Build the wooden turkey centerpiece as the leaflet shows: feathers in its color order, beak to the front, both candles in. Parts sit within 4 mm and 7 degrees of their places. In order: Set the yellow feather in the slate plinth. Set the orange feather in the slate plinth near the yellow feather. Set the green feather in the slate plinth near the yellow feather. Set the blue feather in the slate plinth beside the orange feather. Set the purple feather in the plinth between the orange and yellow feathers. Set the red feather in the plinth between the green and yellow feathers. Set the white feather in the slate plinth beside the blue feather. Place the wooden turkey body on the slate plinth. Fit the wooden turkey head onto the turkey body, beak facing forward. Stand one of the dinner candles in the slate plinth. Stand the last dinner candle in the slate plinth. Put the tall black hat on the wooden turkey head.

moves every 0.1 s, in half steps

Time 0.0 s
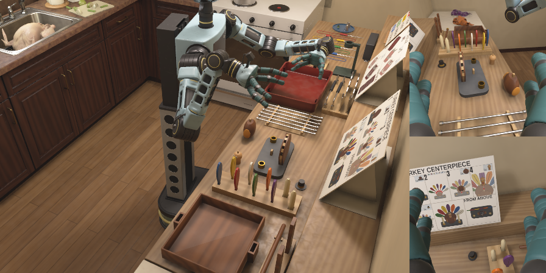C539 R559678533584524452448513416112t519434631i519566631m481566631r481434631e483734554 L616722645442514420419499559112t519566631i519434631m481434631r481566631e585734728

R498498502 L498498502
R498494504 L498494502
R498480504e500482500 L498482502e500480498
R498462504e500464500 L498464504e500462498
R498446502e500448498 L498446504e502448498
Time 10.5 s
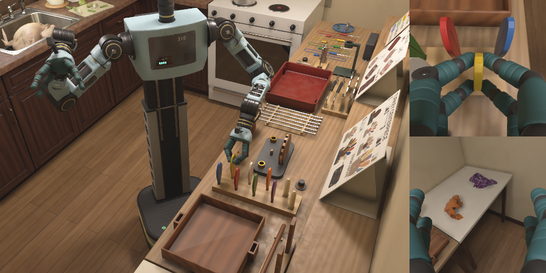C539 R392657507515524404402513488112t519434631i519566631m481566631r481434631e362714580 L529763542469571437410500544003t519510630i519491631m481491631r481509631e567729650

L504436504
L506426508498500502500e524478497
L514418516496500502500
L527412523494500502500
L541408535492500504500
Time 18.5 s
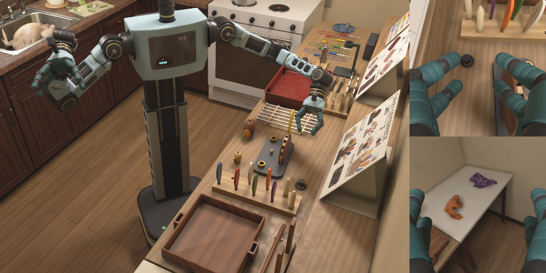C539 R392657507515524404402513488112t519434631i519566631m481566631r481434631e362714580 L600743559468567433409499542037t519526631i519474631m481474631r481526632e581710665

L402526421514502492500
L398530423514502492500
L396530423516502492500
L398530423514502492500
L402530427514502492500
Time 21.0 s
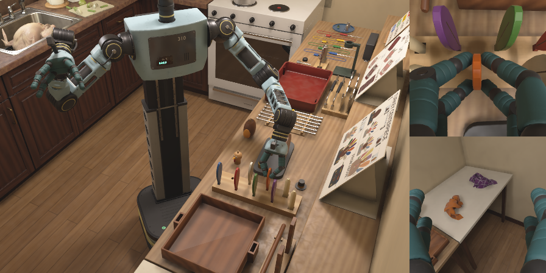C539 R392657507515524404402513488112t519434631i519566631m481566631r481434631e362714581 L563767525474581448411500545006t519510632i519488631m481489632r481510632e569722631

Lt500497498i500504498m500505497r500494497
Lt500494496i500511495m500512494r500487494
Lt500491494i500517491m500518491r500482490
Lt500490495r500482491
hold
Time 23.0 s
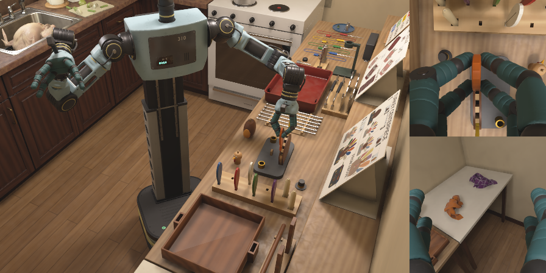C539 R392657507515524404402513488112t519434631i519566631m481566631r481434631e362714581 L575735550487594469409501541003t519508630i519490631m481490631r481508631e581708639

L532480567522498491500e519470525
L524498551516498494500e515478524
L515510534
L509514520
L502510510
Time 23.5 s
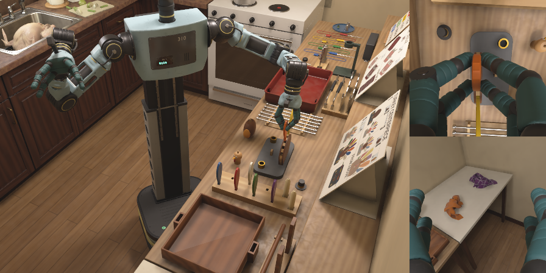C539 R392657507515524404402513488112t519434631i519566631m481566631r481434631e361714580 L580735559491597477409501540003t519508630i519490631m481490631r481508631e584703644

hold
hold
hold
L500500502
hold
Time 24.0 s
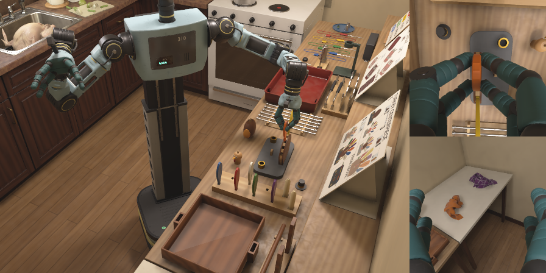C539 R392657507515524404402513488112t519434631i519566631m481566631r481434631e362714580 L580735559490597478409500541003t519508630i519490631m481490631r481508631e584704645

L500502502
L498504504500498500500
L498508506
L500510508
L502510508
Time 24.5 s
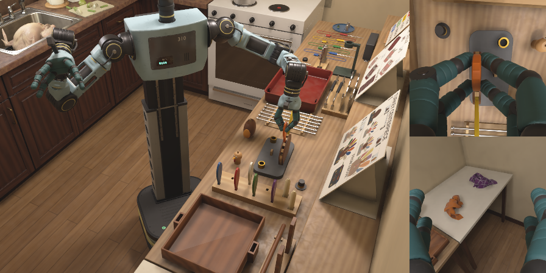C539 R392657507515524404402513488112t519434631i519566631m481566631r481434631e362714580 L580737559491597478408500540003t519508630i519490631m481490631r481508631e584704645

L502510508
L502512506t500491496m500518491r500484492
L502512506
L502512506
L500512508
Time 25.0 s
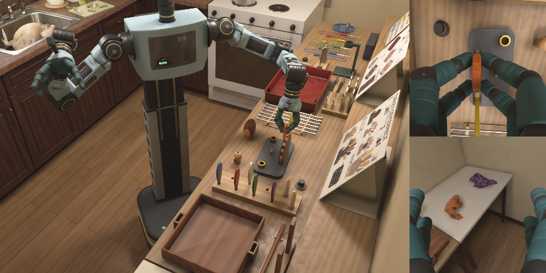C539 R392657507515524404402513488112t519434631i519566631m481566631r481434631e362714580 L580740560491597478408500540003t519509630i519490631m481490631r481509631e584704647

L500512506
L500512506
L502512506
L502512506
L502510506
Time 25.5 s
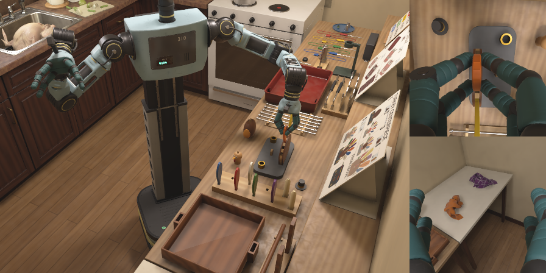C539 R392657507515524404402513488112t519434631i519566631m481566631r481434631e362714580 L581743561491597478408500540003t519509630i519490631m481490631r481509631e584704649

L502512508
hold
L500504504
hold
hold
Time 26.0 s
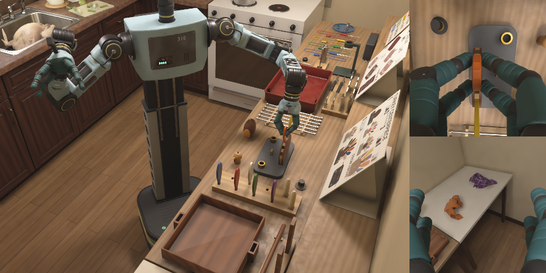C539 R392657507515524404402513488112t519434631i519566631m481566631r481434631e361714580 L581744562491597478408500540003t519509630i519490631m481490631r481509631e584705650

hold
L500500502
hold
hold
hold
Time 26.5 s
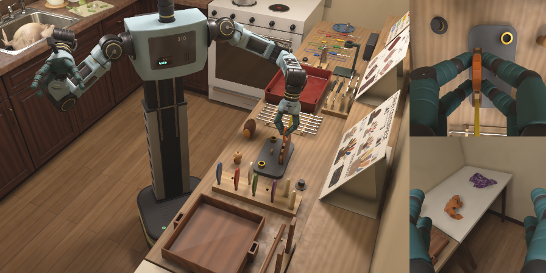C539 R392657507515524404402513488112t519434631i519566631m481566631r481434631e362714580 L581744562491597478408500540003t519509630i519490631m481490631r481509631e584705649

hold
hold
hold
hold
Lt500494498i500511495m500512495r500488495
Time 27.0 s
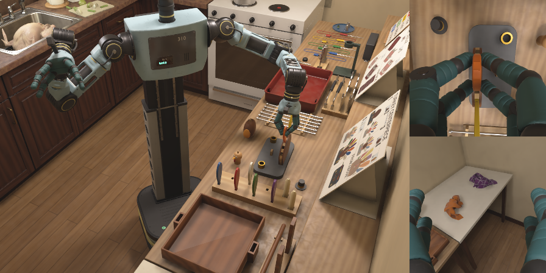C539 R392657507515524404402513488112t519434631i519566631m481566631r481434631e362714580 L581744562491597478408500540003t519509630i519490631m481490631r481509631e584705649

Lt500498500i500503499m500504499r500497499
Lt500501500i500499500m500499500r500501500
L500500502t500503500i500496500m500497500r500503500
Lt500505500i500495500m500495500r500506500
Lt500517499i500483499m500484499r500518499
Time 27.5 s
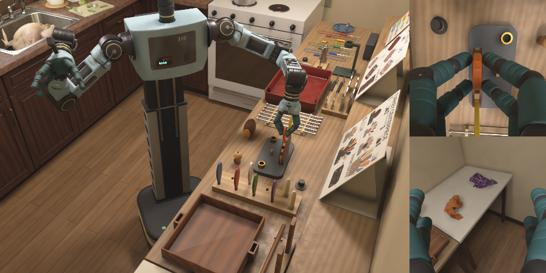C539 R392657507515524404402513488112t519434631i519566631m481566631r481434631e362714580 L581744562491597478408500540011t519513631i519486631m481486631r481513632e584705649

Lt500515500i500487500m500486500r500516500
Lt500511500m500490500r500511500
Li500497500r500504500
hold
L500498502
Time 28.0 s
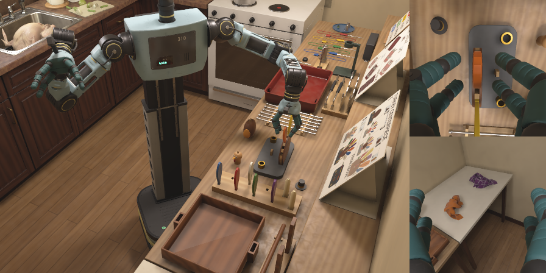C539 R392657507515524404402513488112t519434631i519566631m481566631r481434631e362714580 L581744562491597478408500540036t519526631i519474631m481475631r481526631e584705650

L500492504
L502482508
L502466512
L502452514
L504438516
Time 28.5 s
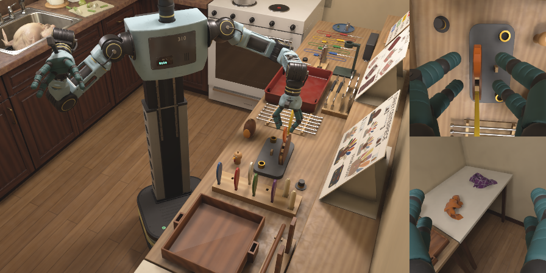C539 R392657507515524404402513488112t519434631i519566631m481566631r481434631e362714580 L581738564491597477408501540036t519526631i519474631m481474631r481526631e585703650

L506430516
L504428516502500500500
L500434512
L492452498
L481474481
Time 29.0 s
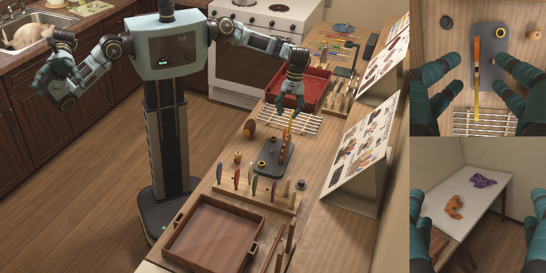C539 R392657507515524404402513488112t519434631i519566631m481566631r481434631e362714580 L582724565491597478408500540036t519526631i519474631m481474631r481526631e587699649

L465504455502502500500
L452528435504502498500
L444546422504504498500
L437554414
L435556412502502498500
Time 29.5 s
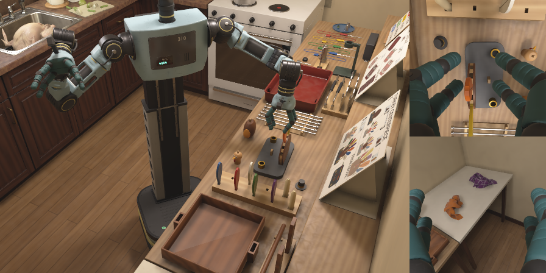C539 R392657507515524404402513488112t519434631i519566631m481566631r481434631e361714580 L570732549491598481409500542036t519526631i519474631m481474631r481526631e581704633

L435558412502502498500
L435558414502504498500
L435560414502504498500
L437560414
L442558420500502496500
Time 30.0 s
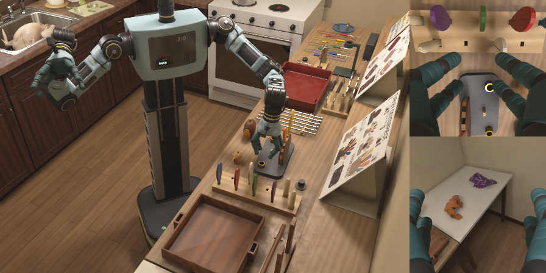C539 R392657507515524404402513488112t519434631i519566631m481566631r481434631e361714580 L557744531491598485410499544036t519526631i519474631m481474631r481526631e569708613

L452554433
L462548449498502498500
L477538469
L490526486
L498514496
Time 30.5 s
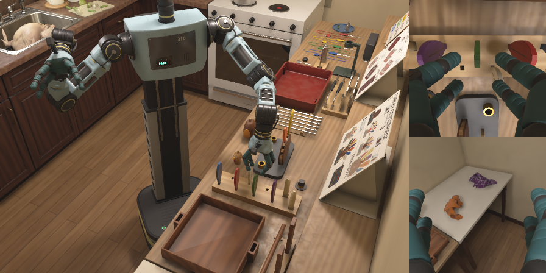C539 R392657507515524404402513488112t519434631i519566631m481566631r481434631e362714580 L549754519492599485411500545036t519526631i519474631m481474631r481526631e559708604

hold
L500502502500500500500
hold
hold
L500506502t500495500i500504500m500505500r500494500
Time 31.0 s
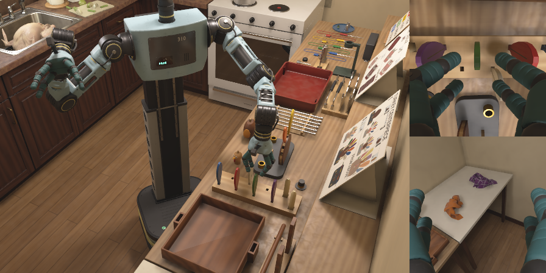C539 R392657507515524404402513488112t519434631i519566631m481566631r481434631e362714580 L549755519492599485411500545036t519526631i519474631m481474631r481526631e559708604

L500514502
L500528498t500495500i500504500m500505500
L500540496t500495500i500504500m500505500r500494500
L498546496t500495500i500504500m500505500r500494500
L496546496t500495500i500504500m500505500r500494500
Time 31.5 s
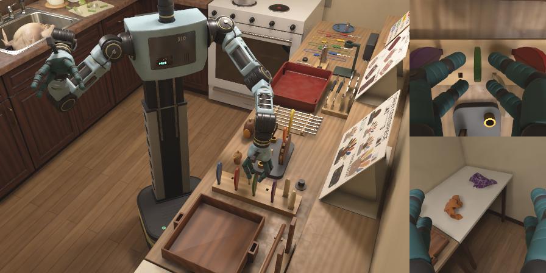C539 R392657507515524404402513488112t519434631i519566631m481566631r481434631e362714580 L549763518492599486411500545022t519518631i519480631m481482631r481517631e556709603

L498538496t500495500i500504500m500505500r500494500
L500526498498500500500t500495500i500504500m500505500r500494500
L500514500t500495500i500504500m500505500r500494500
Lt500495500i500504501m500505500r500494500
Lt500495500i500504501m500505500r500494500
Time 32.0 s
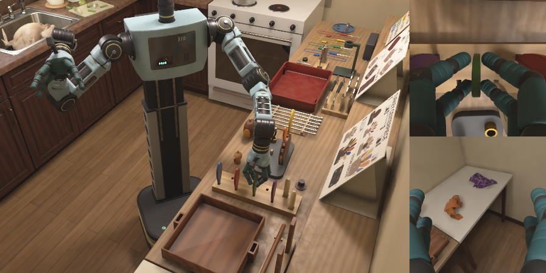C539 R392657507515524404402513488112t519434631i519566631m481566631r481434631e362714580 L548767517492599485411500545009t519511631i519485631m481488631r481510632e554711602

Lt500495500i500504500m500501500r500499500
Lt500495500i500506500
Lt500499499i500503499m500504498r500496498
Lt500496498i500509497m500511496r500489496
Lt500492495i500514493m500516493r500483492
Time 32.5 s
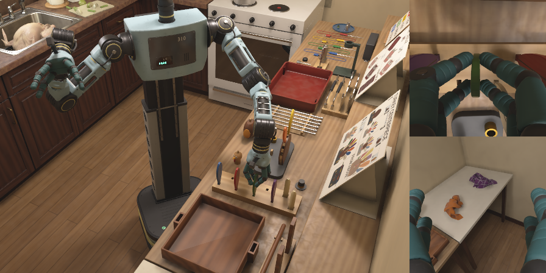C539 R392657507515524404402513488112t519434631i519566631m481566631r481434631e362714580 L548767517492599485411500545005t519508631i519488632m481489631r481509632e554711602

Lt500489495i500517492m500518492r500481491
hold
L500498504m500518492
hold
L500490504
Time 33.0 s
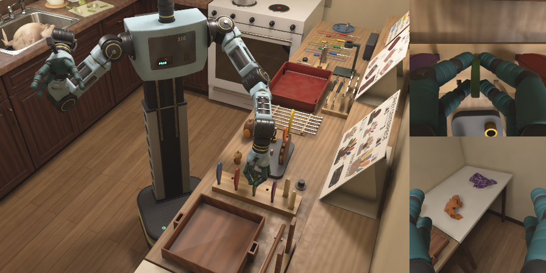C539 R392657507515524404402513488112t519434631i519566631m481566631r481434631e362714580 L548767517492599485411500545003t519508630i519489631m481489631r481508631e554711602

L500480504
L502464502
L502450504
L506434506498500500500e520478501
L512426510494500502500
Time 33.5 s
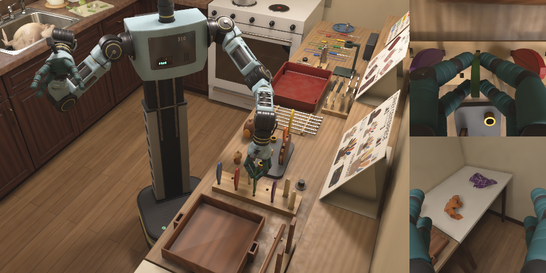C539 R392657507515524404402513488112t519434631i519566631m481566631r481434631e362714580 L549757517493598484410501545003t519508630i519489631m481489631r481508631e557709603

L531426517488500506500
L549432527480500511500
L571436538472500513500
L585438545466498517500
L594440549463498519500
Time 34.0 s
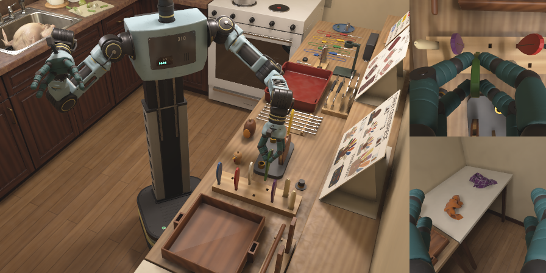C539 R392657507515524404402513488112t519434631i519566631m481566631r481434631e362714580 L562742523484592465410501544003t519508630i519489631m481489631r481508631e569709615

L598440551463498519500
L598444553461498519500
L594448555461498519500
L588458565461500519500
L582470578460500517500e523502613
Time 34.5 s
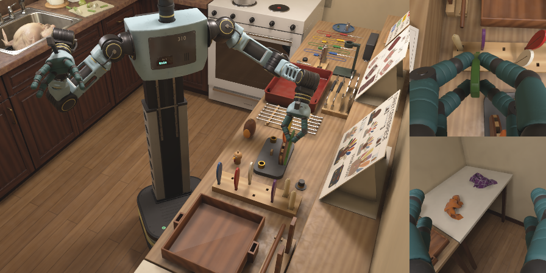C539 R392657507515524404402513488112t519434631i519566631m481566631r481434631e362714581 L582730535472574439410500543003t519507630i519489631m481489631r481508631e579711638

L575482590458498517500
L567492600460498517500
L563498606462498517500
L563502610466498515500
L563502612472498513500
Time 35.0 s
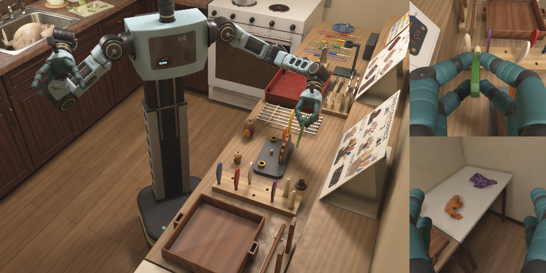C539 R392657507515524404402513488112t519434631i519566631m481566631r481434631e361714580 L596728555465552422409501541003t519507630i519489631m481489631r481508631e579713664

L563504614478500511500
L557510612484500508500
L549520613488500506500
L535534611490500506500
L519548609490500504500
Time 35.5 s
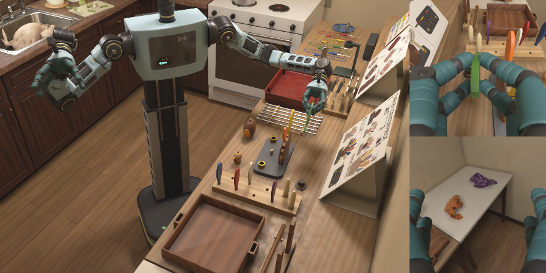C539 R392657507515524404402513488112t519434631i519566631m481566631r481434631e361714580 L608731582462537415409501541003t519507630i519489631m481489631r481508631e571719676

L505564608490500504500
L493574606490500504500
L489580606490500506500
L485582604490500506500
L485580592490500506500
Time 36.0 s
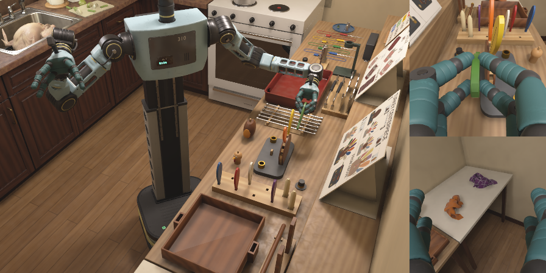C539 R392657507515524404402513488112t519434631i519566631m481566631r481434631e361714580 L607747605462529412408501540003t519507630i519489631m481489631r481508631e559725683

L482574579492500504500
L484564553494500504500
L483552529
L484534504
L488520492
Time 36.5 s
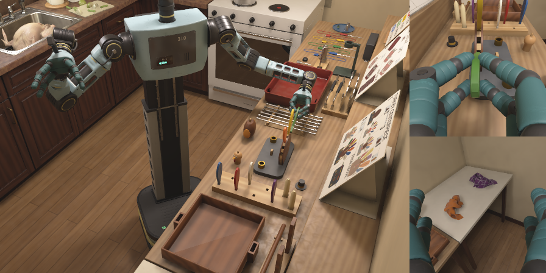C539 R392657507515524404402513488112t519434631i519566631m481566631r481434631e361714580 L604759613461524411408500540003t519507630i519489631m481489631r481508631e554729684

hold
hold
hold
hold
L496500500
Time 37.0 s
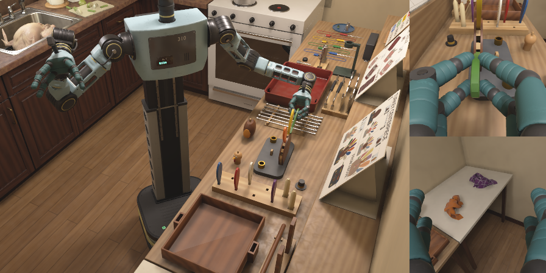C539 R392657507515524404402513488112t519434631i519566631m481566631r481434631e361714580 L604760612461525411408500540003t519507630i519489631m481489631r481508631e554729684

L492500498498498498500
L490502494
L492502492500498498500
L494502492
L496504492
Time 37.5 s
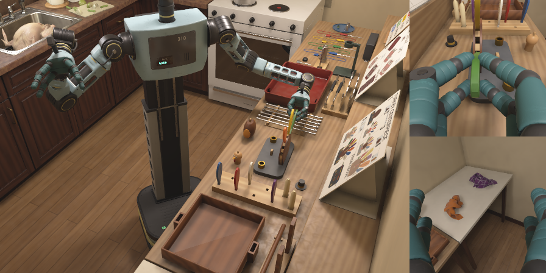C539 R392657507515524404402513488112t519434631i519566631m481566631r481434631e361714580 L602761611462525411408501539003t519507630i519489631m481489631r481508631e552730684

L496504492
L496504492
L494504492
L494504490
L494504490
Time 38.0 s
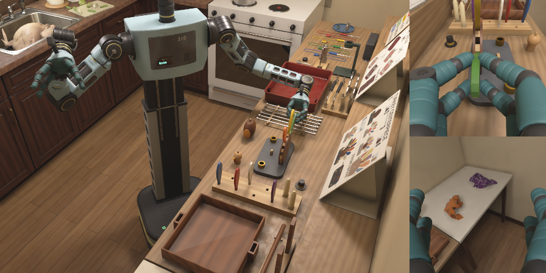C539 R392657507515524404402513488112t519434631i519566631m481566631r481434631e361714580 L601762608462525411408501539003t519507630i519489631m481489631r481508631e552731683

L494504490
L496504492
L496504492
L496504492
L494504492
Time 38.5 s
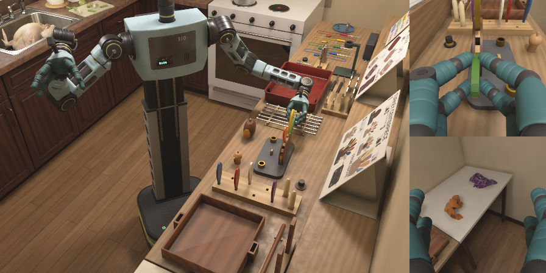C539 R392657507515524404402513488112t519434631i519566631m481566631r481434631e361714580 L600763606462525411408501539003t519507630i519489631m481489631r481508631e552731682

L494504492
L494504492
L496502494
hold
hold
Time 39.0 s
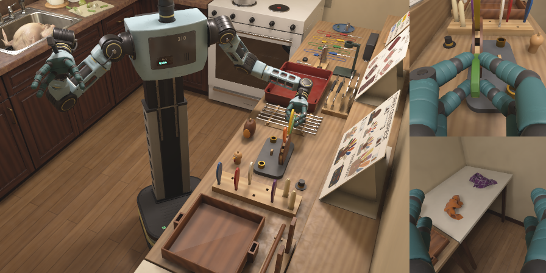C539 R392657507515524404402513488112t519434631i519566631m481566631r481434631e361714580 L599764605462525411408501539003t519507630i519489631m481489631r481508631e551732682

L498500500t500493497i500512495m500514494r500487494
Lt500498499i500504498m500505498r500496498
Lt500501500i500499500m500499500r500501500
Lt500503500i500497500m500497500r500503500
Lt500505500i500495500m500495500r500505500
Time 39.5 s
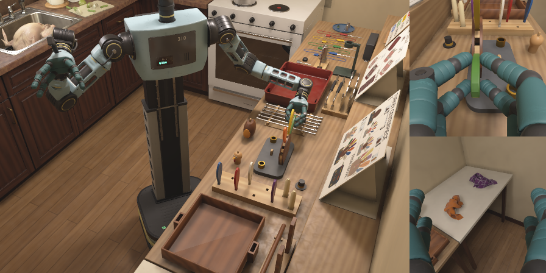C539 R392657507515524404402513488112t519434631i519566631m481566631r481434631e361714580 L599764605462525411408501539007t519509631i519487631m481487632r481510632e551732682

Lt500518500i500483499m500483499r500519499
Li500486499m500486499r500517499
Lt500512500i500491500m500490499r500512499
Lm500497500
Lr500501500
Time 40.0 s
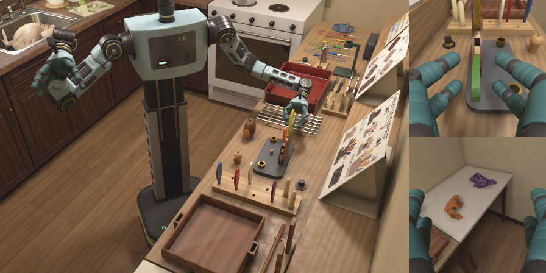C539 R392657507515524404402513488112t519434631i519566631m481566631r481434631e361714580 L599764604462525411408501539037t519526631i519473631m481474631r481526631e551732681

hold
L502496508
L507494518e506490510
L513490536
L517484548
